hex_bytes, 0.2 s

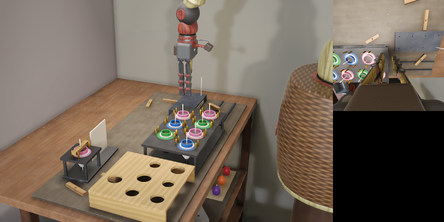R 75 536 1379, 1 100 -2, 37 2 93, 24. Base. Camera 687, 0 41 91, 100 0 0

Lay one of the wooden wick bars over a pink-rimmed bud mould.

95B9D58AE800800800D16800800800
